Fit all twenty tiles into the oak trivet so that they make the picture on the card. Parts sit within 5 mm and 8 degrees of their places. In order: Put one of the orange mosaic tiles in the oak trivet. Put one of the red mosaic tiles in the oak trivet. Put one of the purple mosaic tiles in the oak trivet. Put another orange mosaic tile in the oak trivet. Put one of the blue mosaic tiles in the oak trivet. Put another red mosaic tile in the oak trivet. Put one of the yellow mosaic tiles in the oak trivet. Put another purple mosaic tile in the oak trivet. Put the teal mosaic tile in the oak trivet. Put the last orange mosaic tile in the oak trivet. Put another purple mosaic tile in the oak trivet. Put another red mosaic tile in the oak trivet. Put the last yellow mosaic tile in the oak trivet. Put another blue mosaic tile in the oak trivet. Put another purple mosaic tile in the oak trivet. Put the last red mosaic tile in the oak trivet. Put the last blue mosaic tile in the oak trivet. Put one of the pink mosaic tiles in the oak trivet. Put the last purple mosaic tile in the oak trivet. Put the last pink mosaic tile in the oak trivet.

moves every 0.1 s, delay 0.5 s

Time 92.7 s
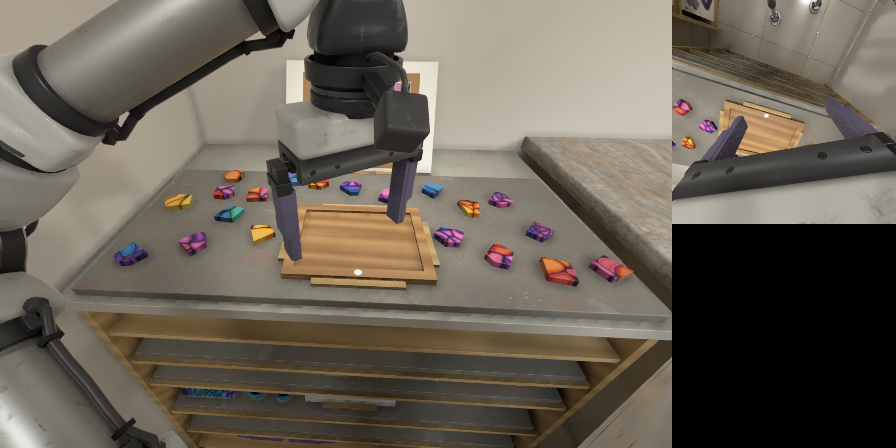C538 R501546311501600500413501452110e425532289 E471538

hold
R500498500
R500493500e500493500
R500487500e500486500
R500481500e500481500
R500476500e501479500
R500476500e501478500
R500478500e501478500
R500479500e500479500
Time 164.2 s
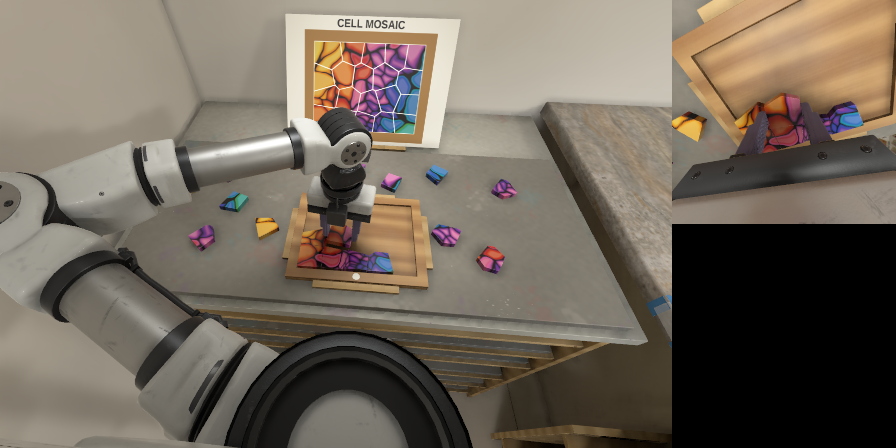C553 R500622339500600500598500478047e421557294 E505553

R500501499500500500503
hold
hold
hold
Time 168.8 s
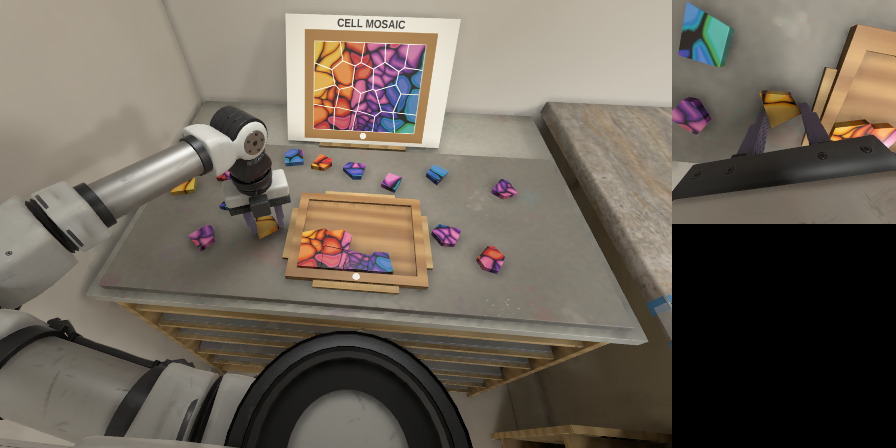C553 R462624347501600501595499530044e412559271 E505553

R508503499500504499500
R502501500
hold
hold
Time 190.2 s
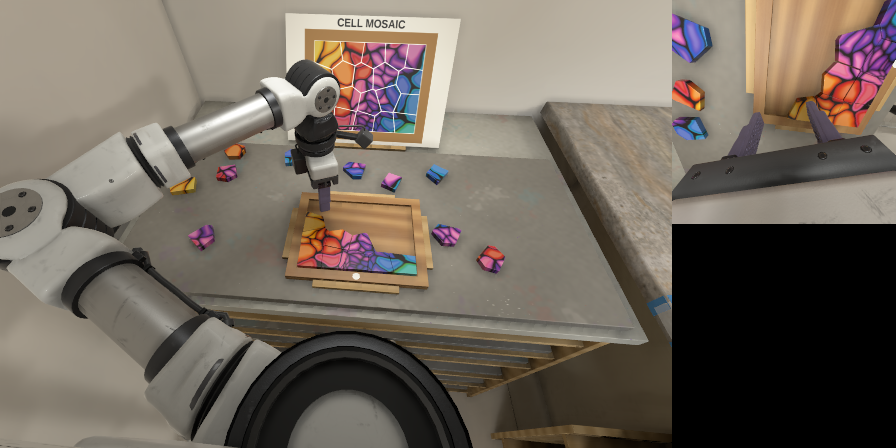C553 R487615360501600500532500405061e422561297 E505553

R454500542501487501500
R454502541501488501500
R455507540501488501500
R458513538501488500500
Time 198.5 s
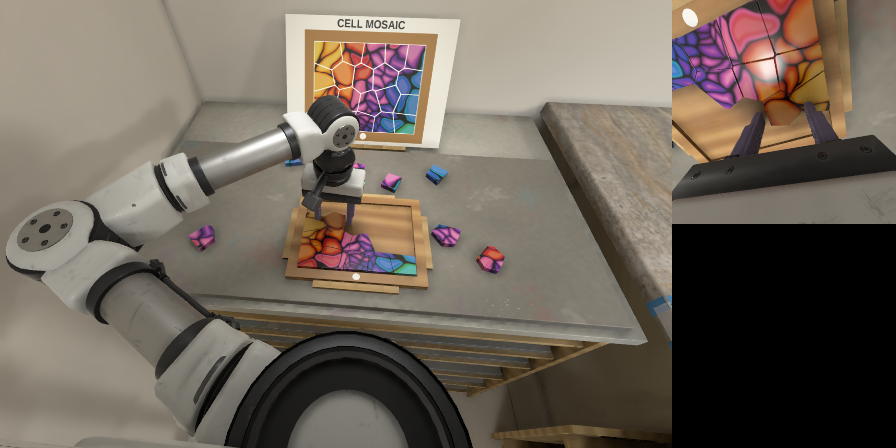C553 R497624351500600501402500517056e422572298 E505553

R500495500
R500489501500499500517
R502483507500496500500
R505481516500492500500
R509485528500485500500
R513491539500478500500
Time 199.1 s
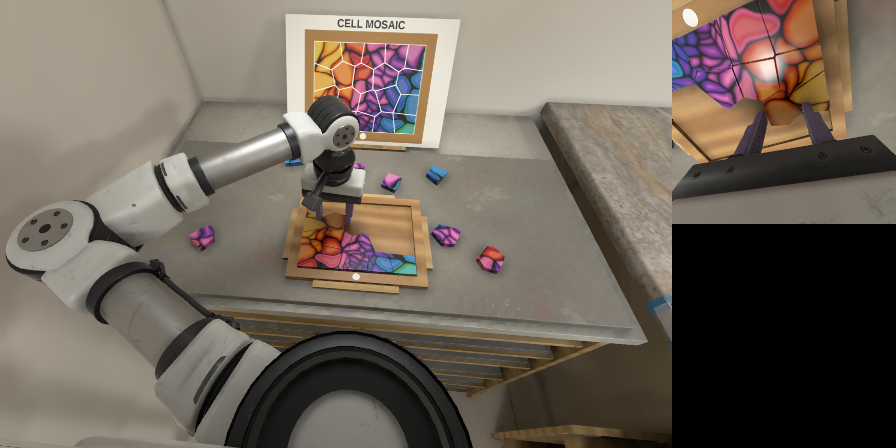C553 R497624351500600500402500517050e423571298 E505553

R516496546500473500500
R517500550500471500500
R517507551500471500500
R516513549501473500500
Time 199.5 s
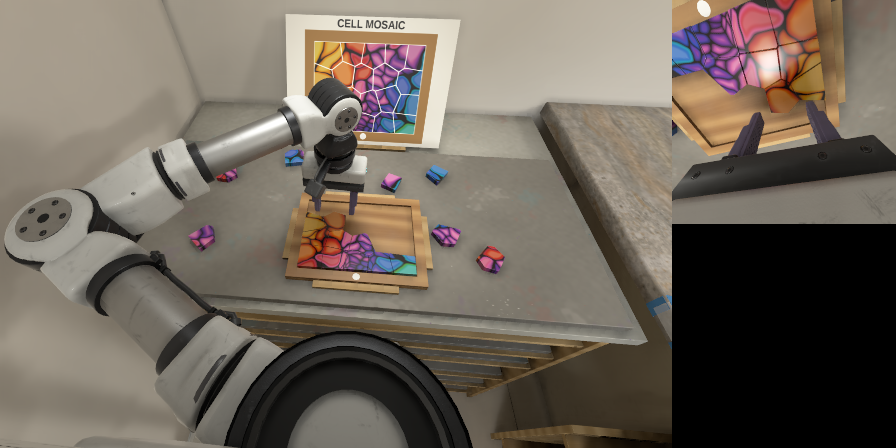C553 R498617356500600500400500508067e426567304 E505553

R514515541501477500500
R510513531501483500500
R506509518501489500500
R503506509501494500500
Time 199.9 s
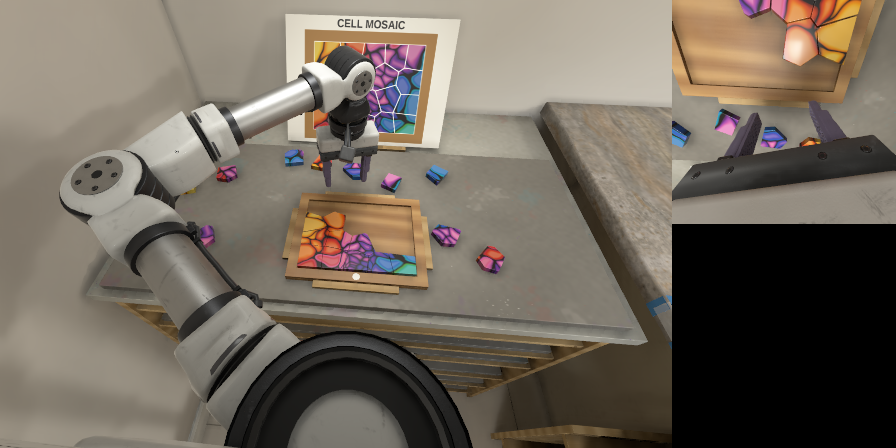C553 R504615373500600500404500474067e435565314 E505553

R501503504
hold
hold
hold
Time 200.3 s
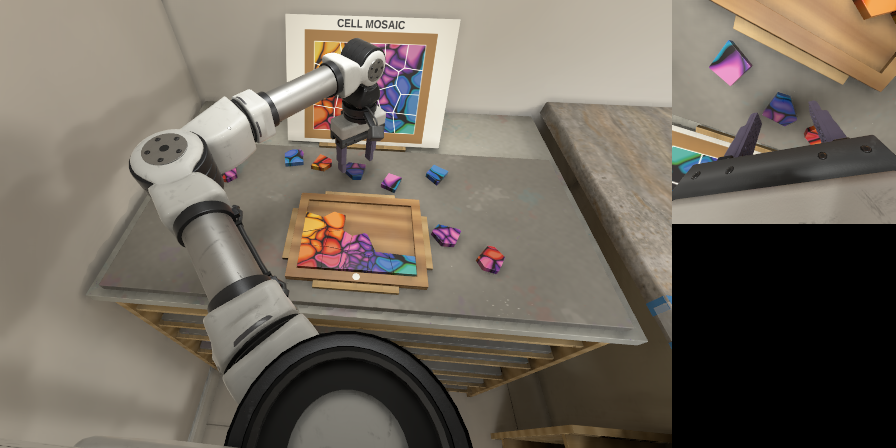C553 R510620391501600500418500443067e448566325 E505553

hold
hold
hold
R500504500
R500508500
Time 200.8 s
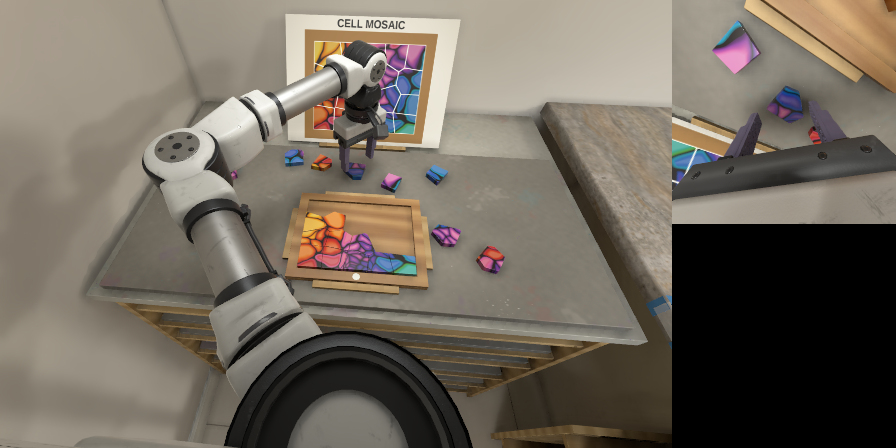C553 R511622393501600501421501439067e449567326 E505553

R500510499
R501510499
R501507500
R500504500500500500481
hold
R499500501
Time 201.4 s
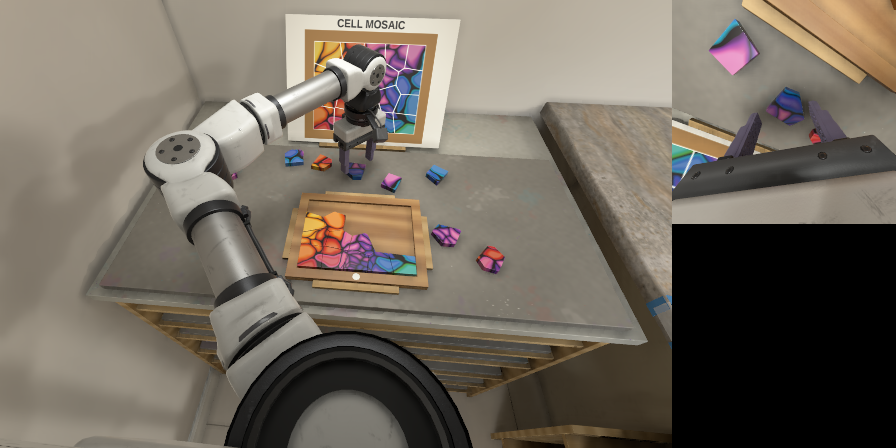C553 R511624393501600501421501439067e449568326 E505553

hold
hold
hold
R500495500
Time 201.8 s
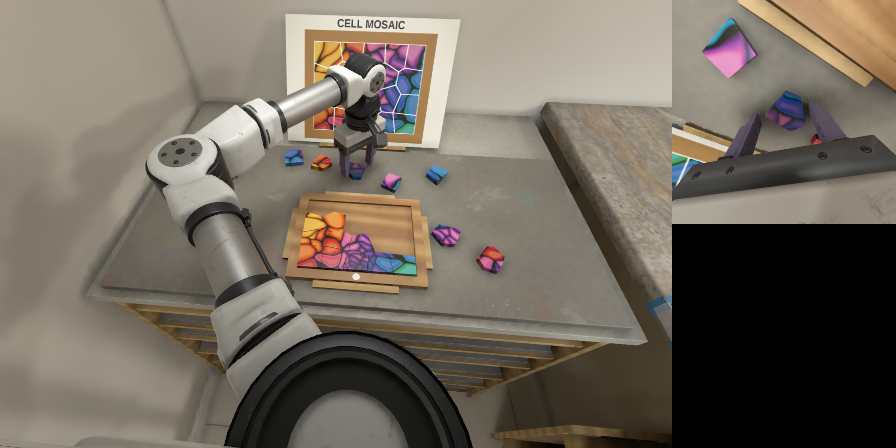C553 R511627393500600500421501439067e449569326 E505553

R500489499500499500495
R500483495500494500500
R501481489500488500500
R503481480500479500500
R505482472500470500500
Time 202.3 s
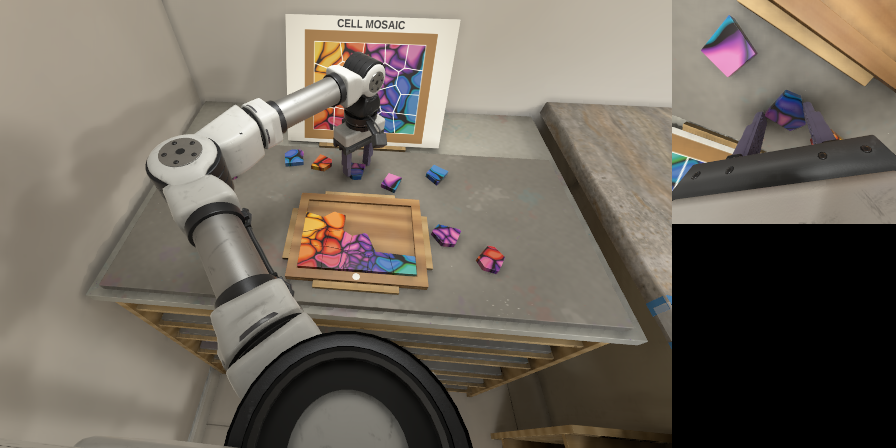C553 R511627393500600500421501439052e449569326 E505553

R506488467500463500500e487492489
R507494464500460499500e487496489
R507498462499459499500
R506499462499459500500
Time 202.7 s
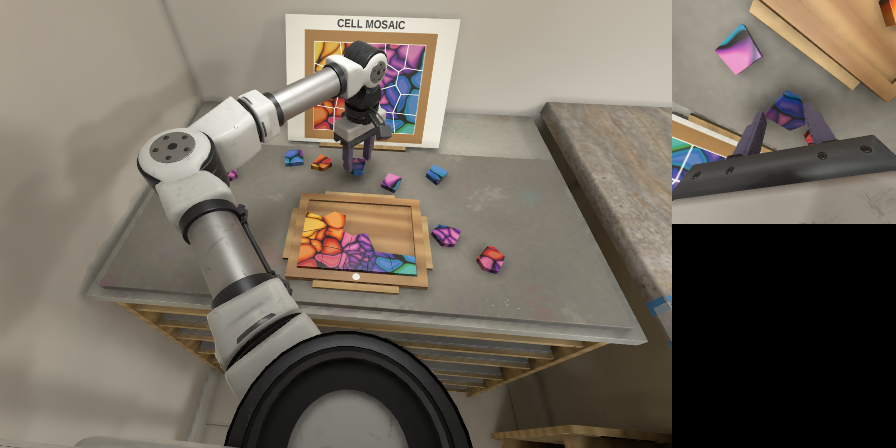C553 R511620390500600501430501429052e447565324 E505553

R506501462499459500500
R507501462499458500500
R507500463500458500500
R507500463500459499500
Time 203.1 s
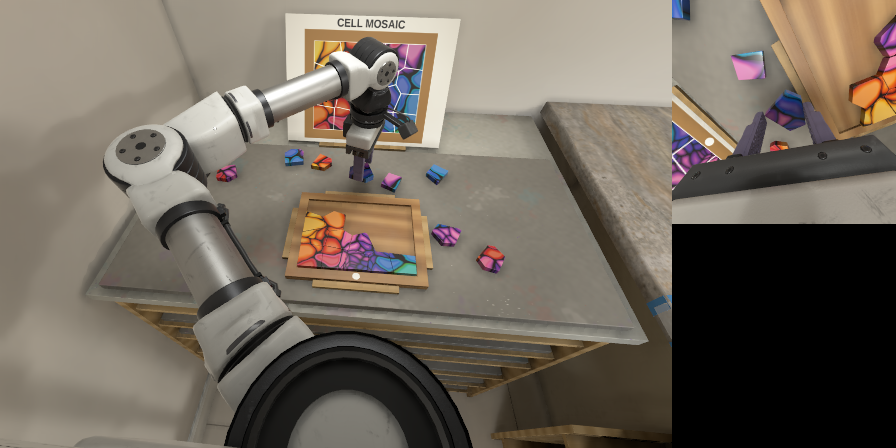C553 R514615377501600502470502405052e442562320 E505553

R506504463499459499500
R506508466499461500500
R505511472499468500500e497497496
R504511478500476500500e498501498
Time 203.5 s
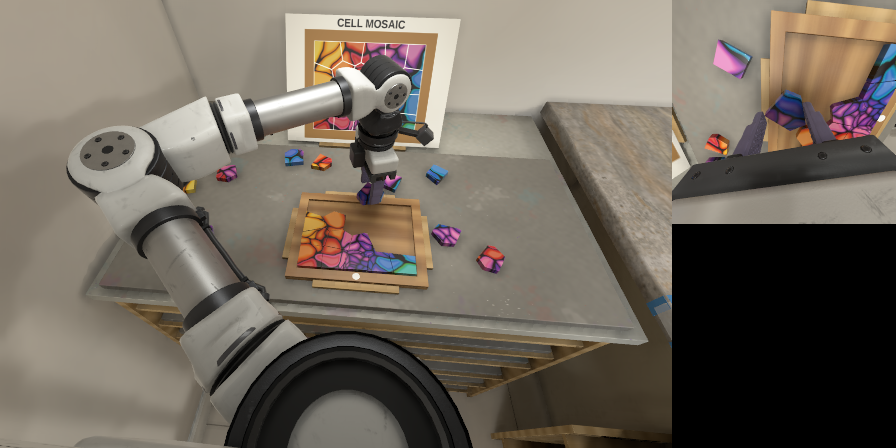C553 R516615360500600501531501405052e437558315 E505553

R502508487500485500500
R501505494500493500500
R500503498
R500501499500499500500
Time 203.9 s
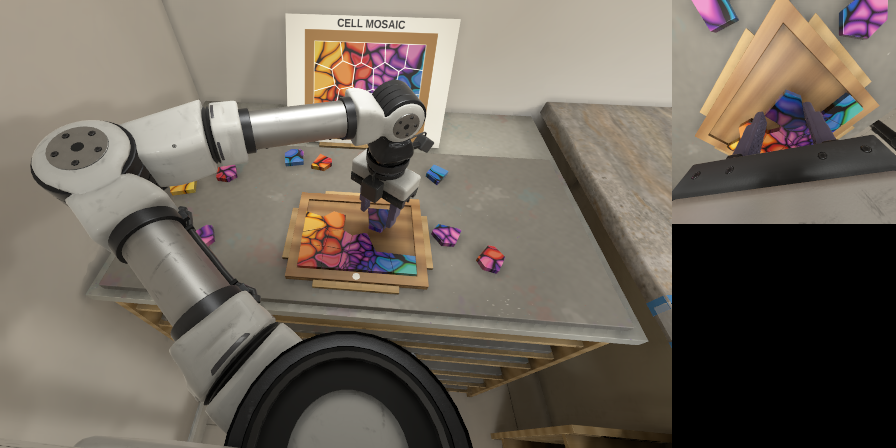C553 R519617345500600501580500440052e435554311 E505553

hold
hold
hold
hold
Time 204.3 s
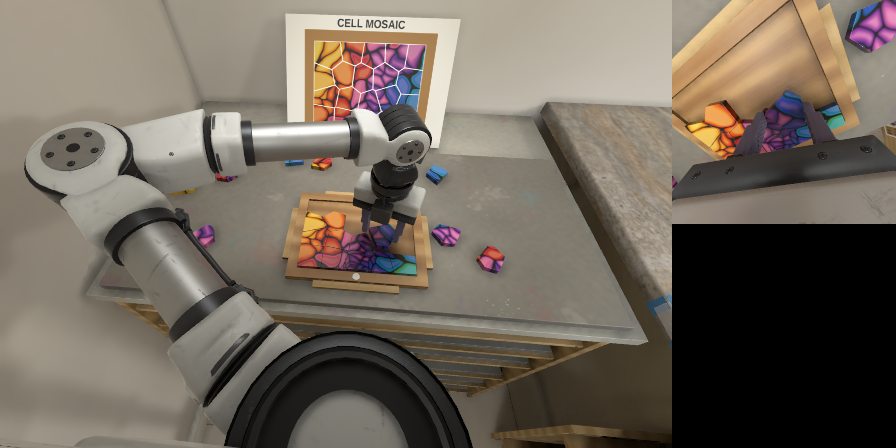C553 R520621338500600501592500462052e434554311 E505553

hold
R500501500
R500502501500501500500
R500503501
R500504500
R500505499
R499504498
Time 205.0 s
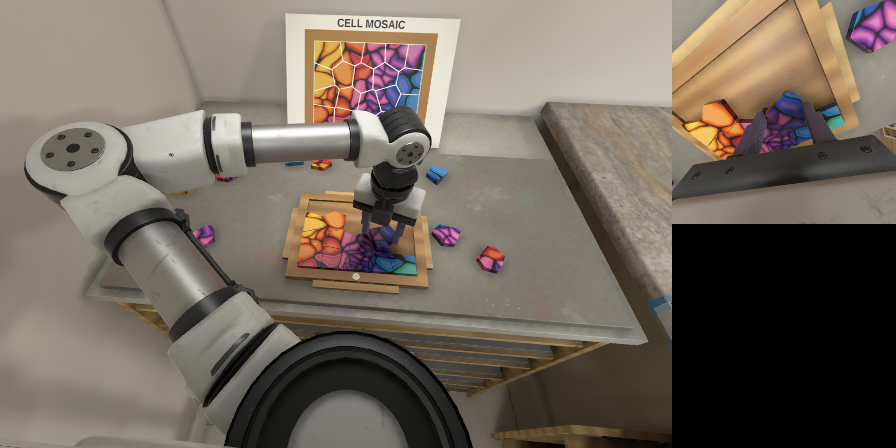C553 R520621338500600501593500462052e434554311 E505553

R499503499
R500503500
R500503500
R500501500500500500510
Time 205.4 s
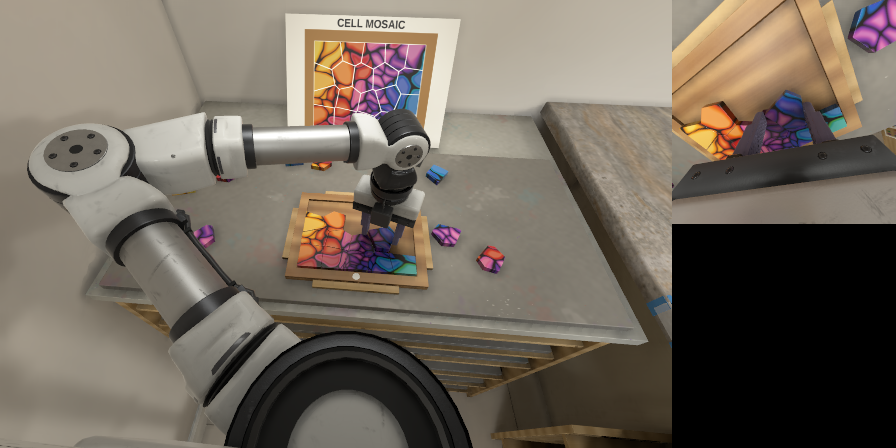C553 R520622338500600501592500461052e434555311 E505553

R500500500500500500503
hold
hold
hold
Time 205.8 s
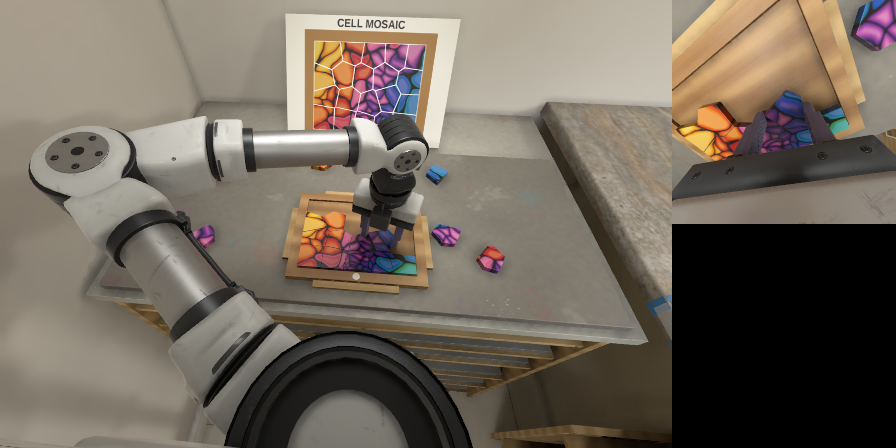C553 R520624338500600501592500461052e434556311 E505553

hold
hold
hold
R500495500
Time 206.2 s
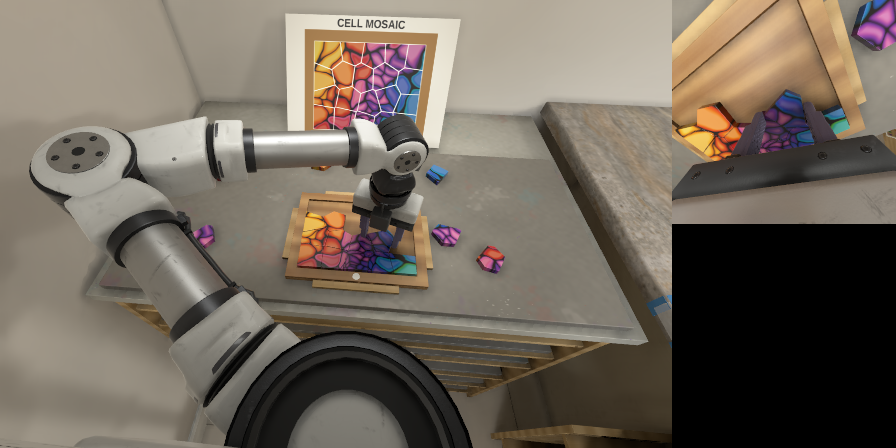C553 R520624338500600501592500461061e434556311 E505553

R501489500500501500515
R507484499500506500500
R516482497500513500500
R528485496500522500500
R540491494500531500500
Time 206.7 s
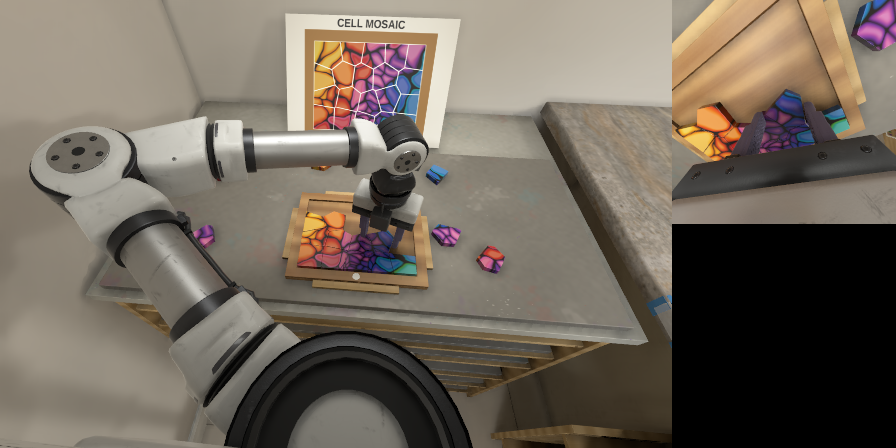C553 R520624338500600501592500461055e434556311 E505553

R548496492500537500500
R552499491500541500500
R554500491500542500500
R554501491500542500500
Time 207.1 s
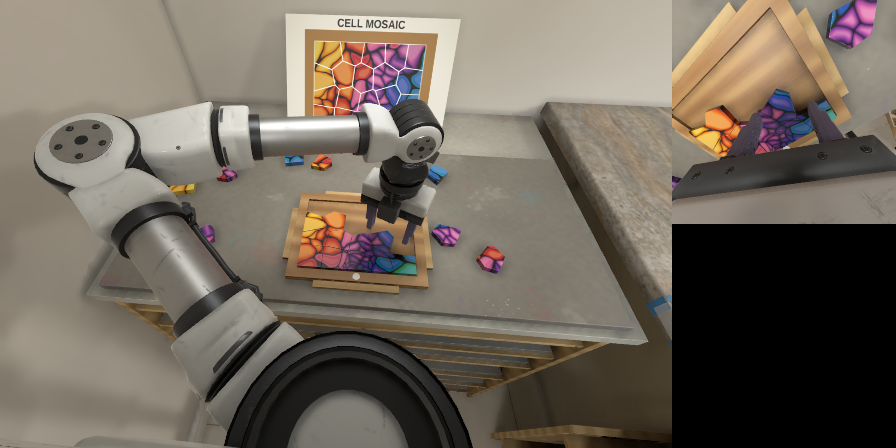C553 R525617337500600501586500449070e436553312 E505553

R552507491500541499500
R549513492500538499500
R541514493500532500500
R531512495500524500500e531514510
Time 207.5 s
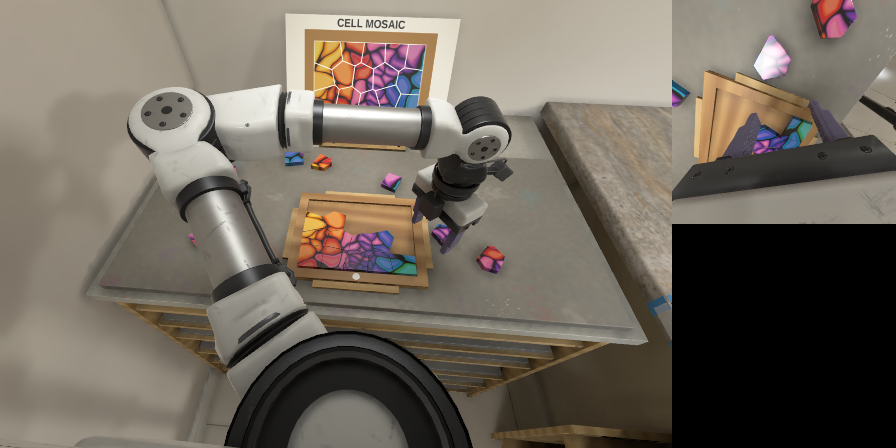C553 R549615333500600501537500407070e458554329 E505553

R519509497500515499500e519510505
R509506498500508499500e508505502
hold
hold
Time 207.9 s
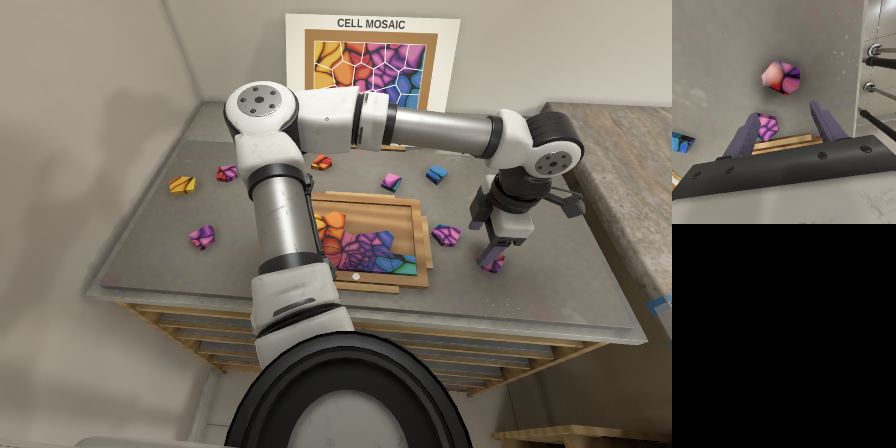C553 R570619329500600500482500402070e479558338 E505553

R500500500
hold
hold
hold
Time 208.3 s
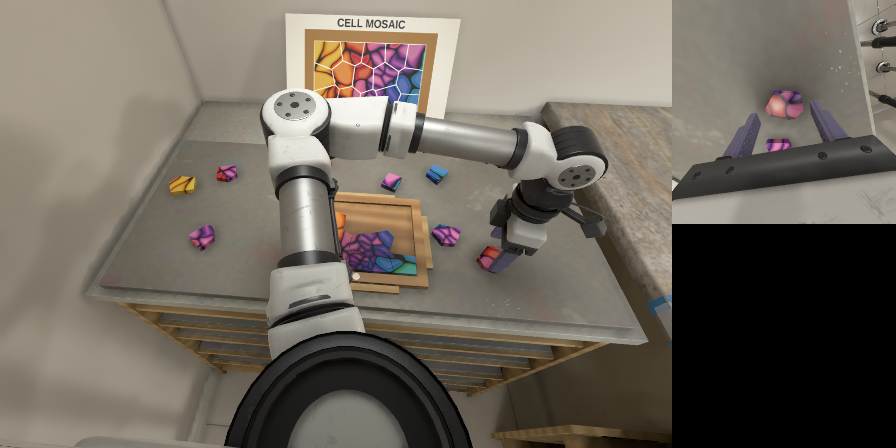C553 R575622328501600500467500406070e485561339 E505553

hold
R500504500
R500508500
R500510500
R500509500
R500507500
R500504500500500500481
hold
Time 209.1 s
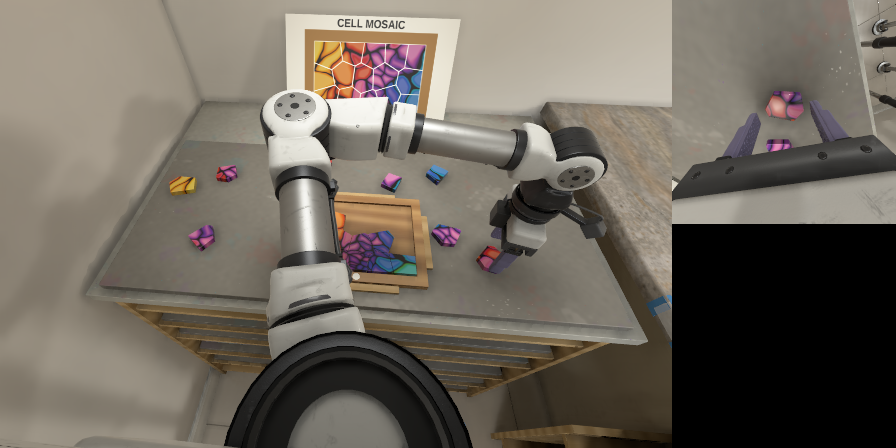C553 R575623329501600500468501405070e485562339 E505553

hold
R501500500
hold
R500500500
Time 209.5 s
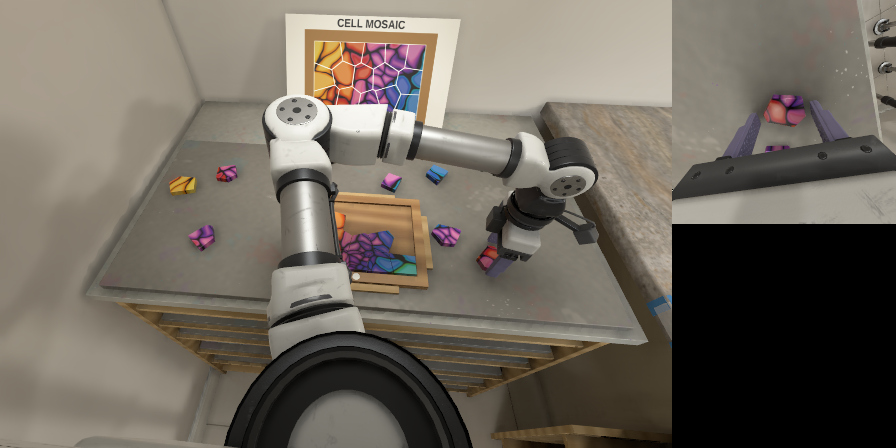C553 R575627329501600500468500405070e485563339 E505553

R499500500500500500495
hold
hold
R500495500
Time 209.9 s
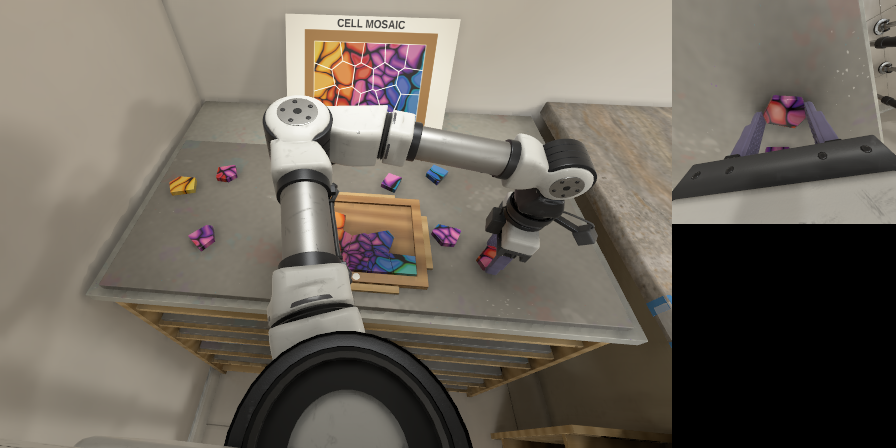C553 R575627329501600500468500405056e485564340 E505553

R499489500
R493484502500498500500
R484481505500496500500
R471480509500493500500
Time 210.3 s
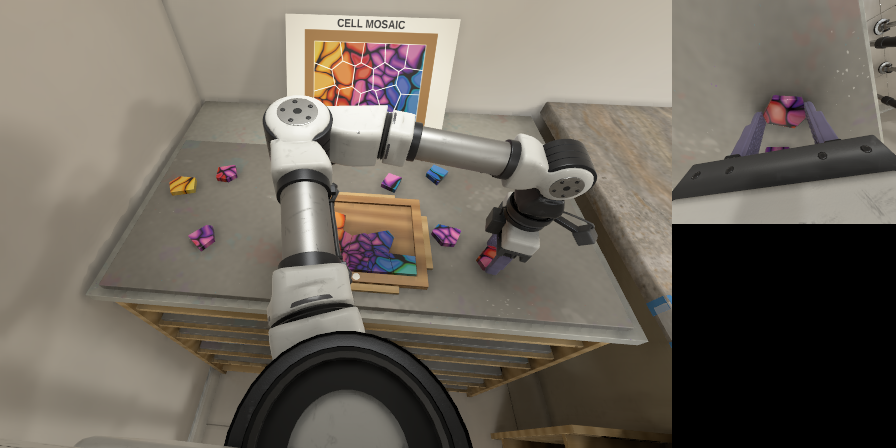C553 R575627328501600500468500405055e485564340 E505553

R460482512500490501500
R451488514500487501500
R448494515499486500500
R446498516499486500500
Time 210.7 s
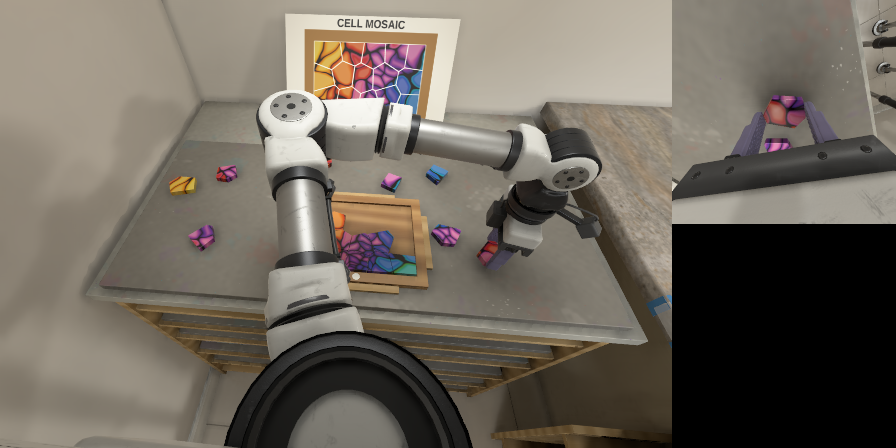C553 R573622329501600500469501405055e483561339 E505553

R446500516500486501500e451504473
R446500516500486501500
R446501516500486501500
R447504515500487500500
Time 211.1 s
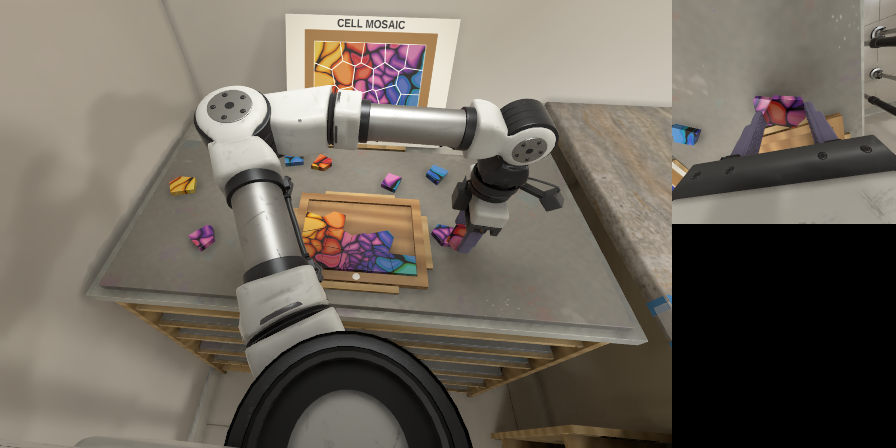C553 R555615335501600500485501401055e467557334 E505553

R450508514500487500500
R459510512500489501500
R469511509500492501500
R482509506500495500500
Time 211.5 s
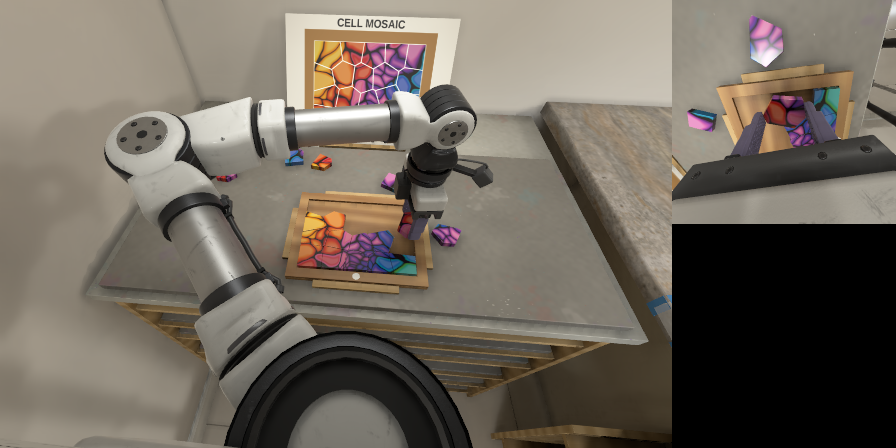C553 R531615342501600500507500400055e445559322 E505553

R491506503
hold
R499500501
hold
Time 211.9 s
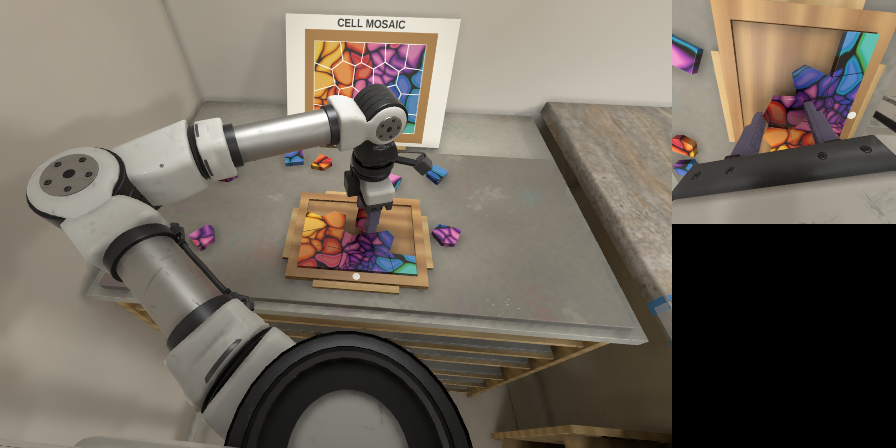C553 R510619348501600500525500403055e429561307 E505553

R500500500
hold
hold
hold
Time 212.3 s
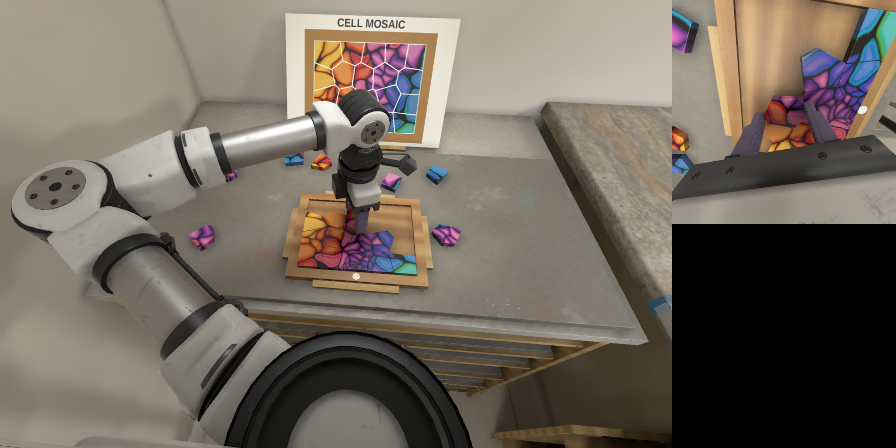C553 R508621348501600500527500404055e428562305 E505553

R500501500
R501502500
R501504500
R500505500
R499504499
R498503498
R498503498
R499503499
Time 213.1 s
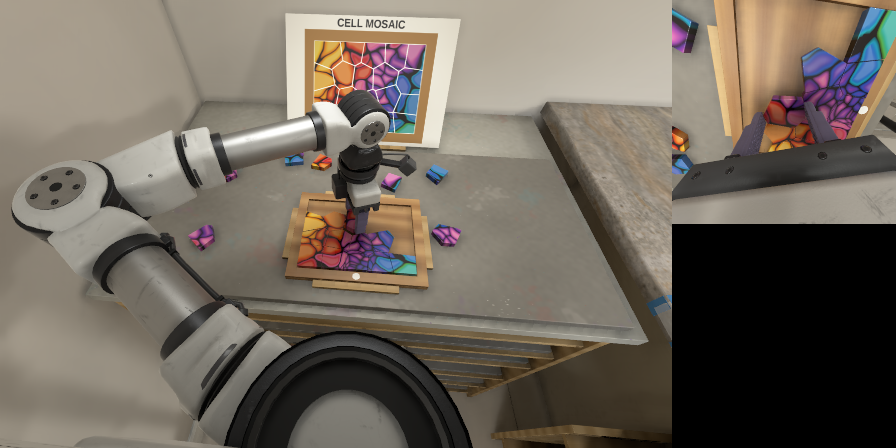C553 R508621348501600500527500404055e428562305 E505553

R500502500
R501501500500500501510
R500501500501500501503
R500500500
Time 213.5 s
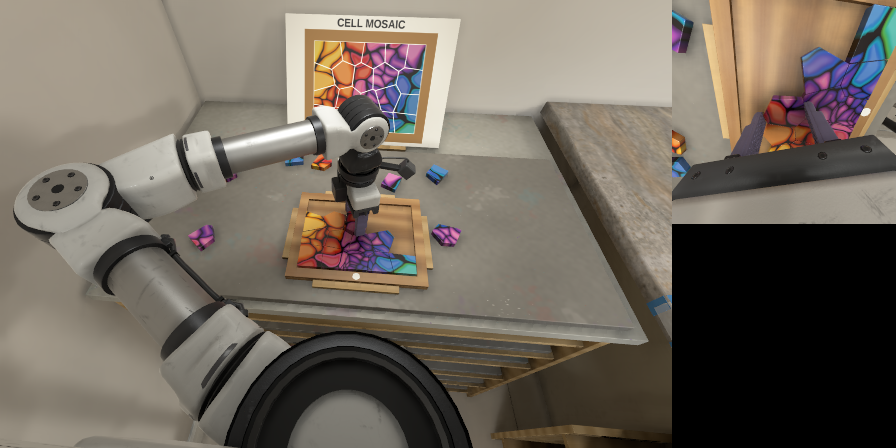C553 R508623348501600500527500404055e427563305 E505553

hold
hold
hold
hold
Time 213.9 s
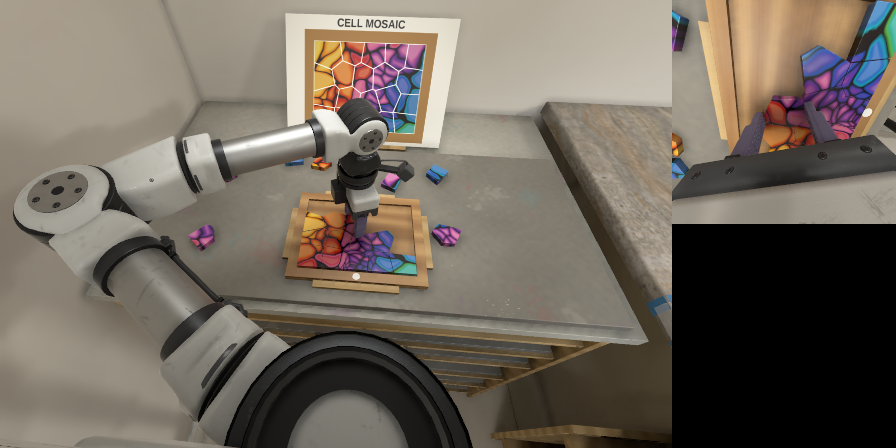C553 R507624348500600500527500404055e427563305 E505553

hold
hold
R500495500
R499489500500500500507
